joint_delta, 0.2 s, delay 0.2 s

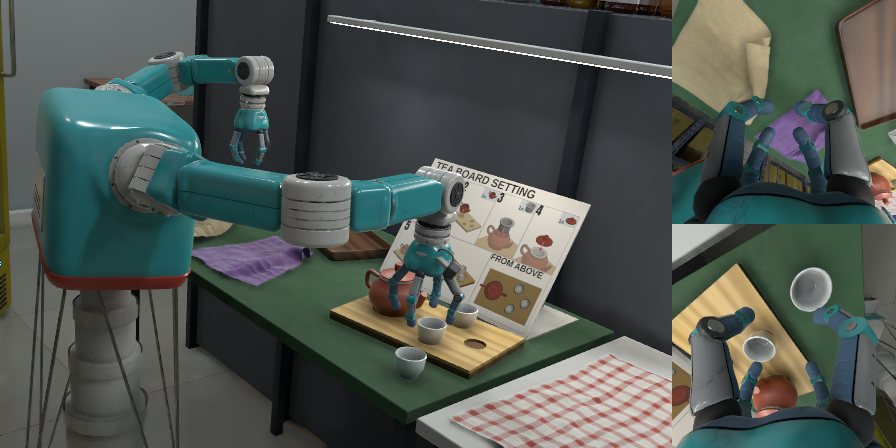R joints 66 84 -61 99 -85 87 82, 461 -441 96, 1 -1 -100, -61 79 -1, 83, tips 0 -49 124, 48 0 123, 0 48 124, -48 0 123. L joints 81 77 -55 123 -74 98 82, 378 279 183, -1 0 -100, 96 28 -1, 34, tips 0 24 123, 24 0 123, 0 -24 123, -24 0 123. Torso joints 346. Base. Camera -219 -1496 628, 41 86 -30, 91 -40 9

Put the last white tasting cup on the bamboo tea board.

R458607517567542473464501t500500500i500500500m500500500r499500500 L500500500500500500500499t500500500i500500500m500500500r500500500 B500500500
